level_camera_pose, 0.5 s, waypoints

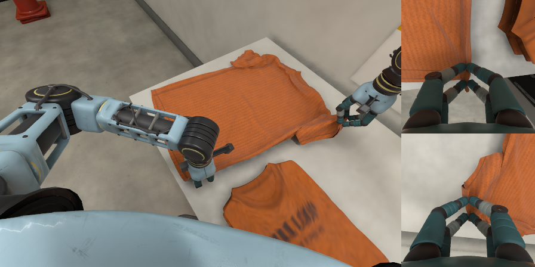R 449 468 318, 0 100 -1, -65 0 76, 0, tips 17 -6 132, 19 8 132, -19 8 132, -19 -7 132. L -3 530 164, 0 100 0, 39 0 -92, 0, tips 18 4 132, 19 -11 131, -19 -9 131, -19 6 132. Base. Head 12 60. Camera 1399, 0 87 49, 100 0 0
R612617330500600499435500576000t500500500i500500500m500500500r500500500 L499633291500600500539500408000t500500500i500500500m500500500r500500500 B500500500 E500500

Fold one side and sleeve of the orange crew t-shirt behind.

R609613337500600500449500586000t501523486i500466478m500466478r500533477 L498631293499600500539500408000t500477486i500532481m500531480r500469478 B500499501
